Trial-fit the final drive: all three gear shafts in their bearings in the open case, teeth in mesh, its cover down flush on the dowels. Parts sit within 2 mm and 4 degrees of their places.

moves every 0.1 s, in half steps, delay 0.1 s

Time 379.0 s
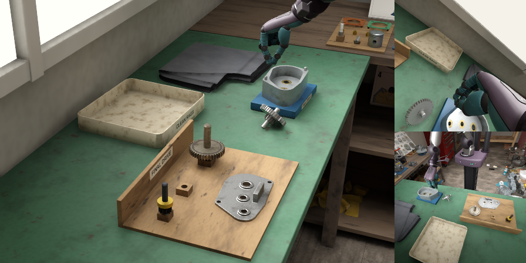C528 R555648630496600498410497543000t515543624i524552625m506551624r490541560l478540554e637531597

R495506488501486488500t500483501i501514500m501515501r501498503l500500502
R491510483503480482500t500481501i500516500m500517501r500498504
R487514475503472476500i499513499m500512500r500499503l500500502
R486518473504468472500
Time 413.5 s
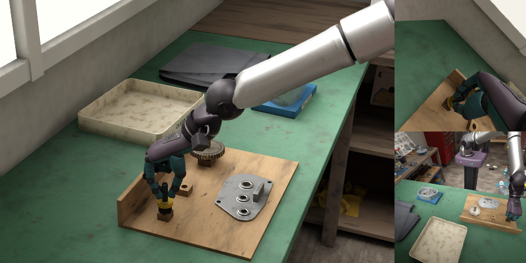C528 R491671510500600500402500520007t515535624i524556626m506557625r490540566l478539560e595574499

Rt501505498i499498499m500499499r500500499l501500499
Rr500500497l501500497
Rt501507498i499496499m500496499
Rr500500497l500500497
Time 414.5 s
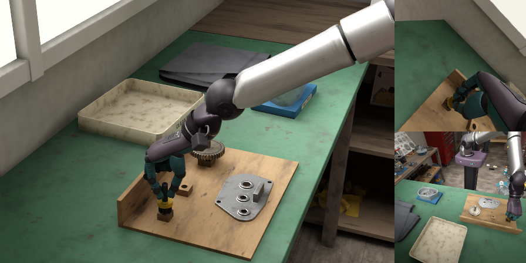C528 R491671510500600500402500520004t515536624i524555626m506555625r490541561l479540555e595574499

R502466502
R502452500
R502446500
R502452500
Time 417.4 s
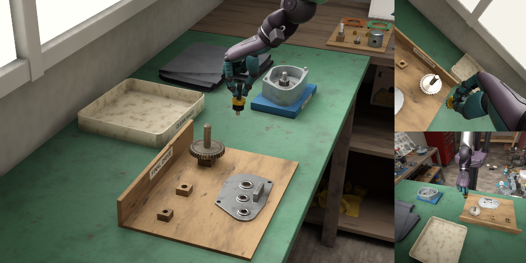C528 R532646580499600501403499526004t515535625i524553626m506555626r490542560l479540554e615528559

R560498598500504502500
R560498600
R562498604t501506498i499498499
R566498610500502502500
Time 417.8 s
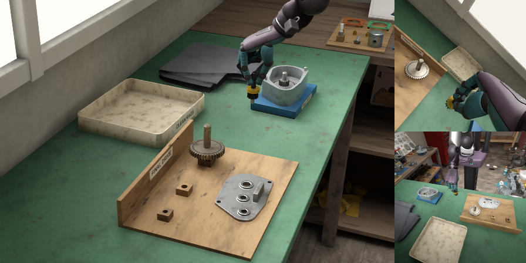C528 R542646596498600501404498527004t515535625i524553626m506555626r490542560l479540554e624527576

R568500614500504502500
R568502612
R564504606e558516563
R560508600e553518555
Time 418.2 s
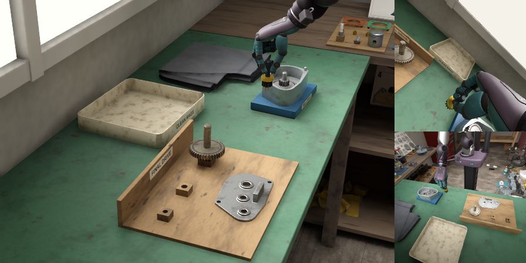C528 R552646615497600501404497529004t515535624i524554626m506555626r490542560l479540554e635528591

R555510591500504502500
R551516583
R546524571
R537532558
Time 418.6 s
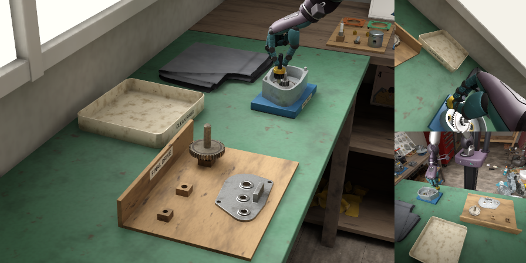C528 R560648629497600501405497530004t515535624i524554626m506555626r490542560l479540554e644532600

R526540540
R515546521
R506546506
R502542500
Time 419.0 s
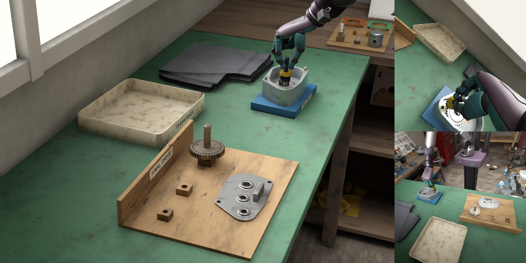C528 R566654639496600501405496531004t515535624i524554626m506555626r490542560l479540554e648538610

R502528498
R502514498
hold
hold
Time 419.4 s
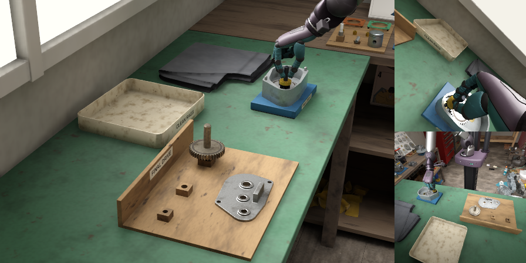C528 R567661639496600501405496531004t515535624i524554626m506555626r490542560l479540554e649542615

hold
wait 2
R500500498
hold
hold
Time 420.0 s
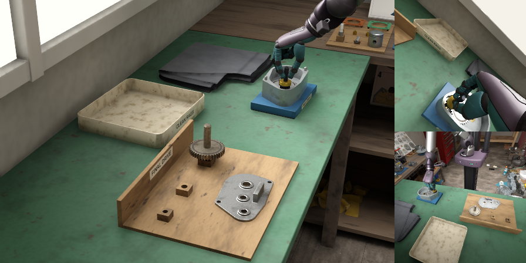C528 R566661639496600501405496531004t515535624i524554626m506555626r490542560l479540554e649543615

hold
R500500498
R500504498
R500510498
R502516498
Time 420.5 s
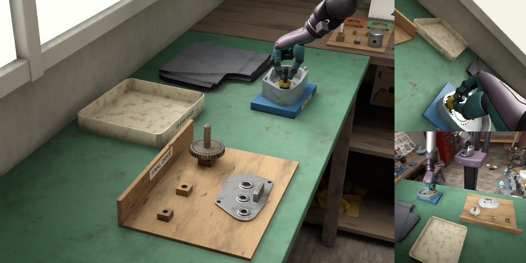C528 R566662639496600501405496531004t515535624i524554626m506555626r490542560l479540554e649543616

R502522498
R502522498
hold
R500506498
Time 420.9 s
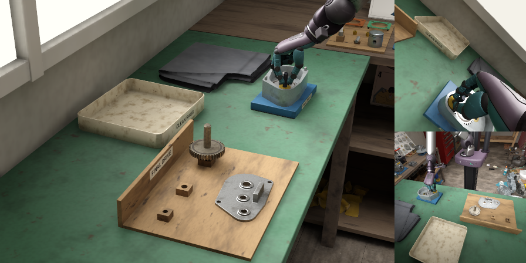C528 R566666639496600501405496531004t515535624i524554626m506555626r490542560l479540554e649546619

hold
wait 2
R502500498t501504499
Rt500501500i500499500m500499500
Rt500499500i500501500m500501500
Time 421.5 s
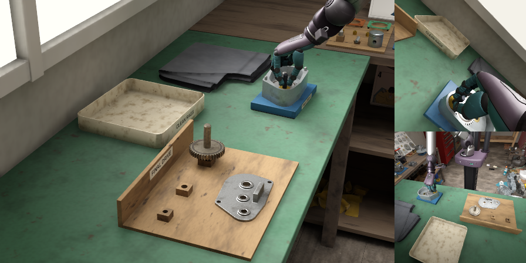C528 R566666639496600501405496531005t515535625i524555626m506555626r490542560l479540554e649547620

Rt500497500i500503500m500503500
Rt500495500i500506500m500505500
Rt500491500i500513500m500513500r500500502l500500502
Rt500495500i500510500m500510500r500498503l500499504
Ri500505500m500506500r500499504
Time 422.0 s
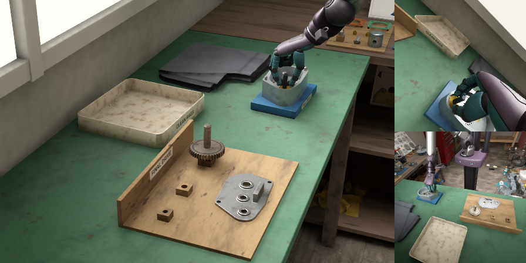C528 R566666639496600501405496531017t515530625i524561626m506561626r490542561l479540555e649547620

Rr500499503
Rm500499500l501500502
R502496500r500500502
R502486500
R502472498
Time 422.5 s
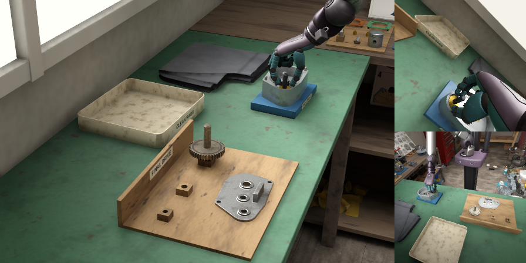C528 R566666639496600501405496531024t515527625i524566626m506566626r490540565l479539559e649547620

R500450496
R495434490
R480434471
R463446448
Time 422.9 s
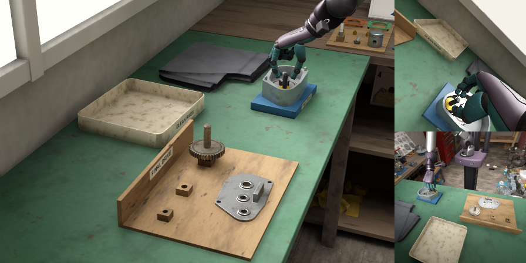C528 R566659639496600501405496531024t515527625i524566626m506566626r490540566l479539560e649541614

R450464427500500498500
R441476414
R435484406
R432490402
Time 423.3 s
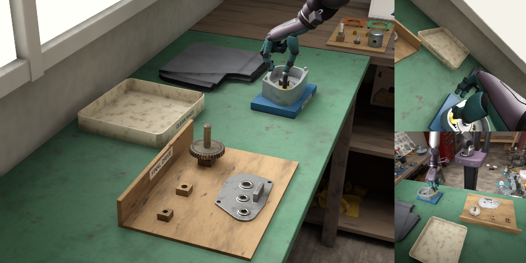C528 R559652628497600501405497531024t515527625i524566626m506566626r490540566l479539560e641534603

R430494396
R428498394500500498500
R426498394
R426500394
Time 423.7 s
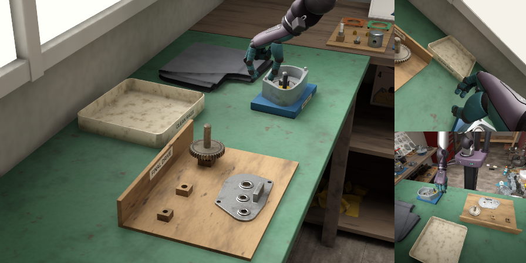C528 R546651611498600501405498531024t515527625i524566626m506566626r490540566l479539560e627531592

R430500398500500500500
R433500404
R435502406
R435502406500500498500
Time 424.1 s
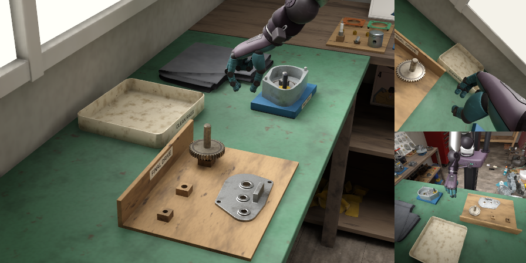C528 R535652596499600501405498531024t515527625i524566626m506566626r490540566l479539560e614530575

R435504404
R435504404
R437506408
R443510417
